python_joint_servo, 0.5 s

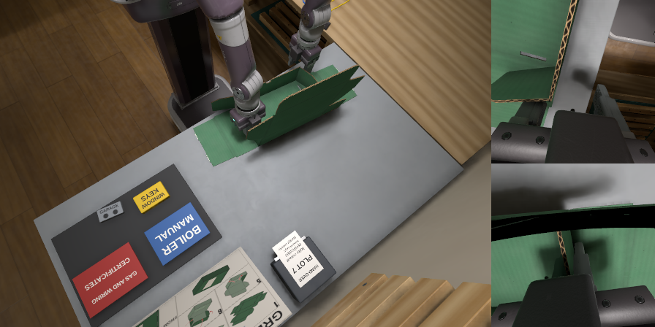R joints -14 50 33 77 -3 14 19, 476 -87 836, 9 1 -100, -2 -100 -1, 7. L joints 0 37 42 95 -7 6 -85, 382 195 848, -1 1 -100, -100 2 1, 63. Torso joints 793. Base. Camera 777 -339 1607, -26 22 -94, 58 81 3
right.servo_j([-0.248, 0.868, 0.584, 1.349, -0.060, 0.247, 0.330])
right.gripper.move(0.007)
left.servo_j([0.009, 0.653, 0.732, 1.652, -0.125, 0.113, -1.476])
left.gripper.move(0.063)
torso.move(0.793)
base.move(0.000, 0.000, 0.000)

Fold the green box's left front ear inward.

right.servo_j([-0.249, 0.895, 0.582, 1.329, -0.067, 0.245, 0.330])
right.gripper.move(0.005)
left.servo_j([0.056, 0.708, 0.669, 1.631, 0.013, 0.136, -1.758])
left.gripper.move(0.061)
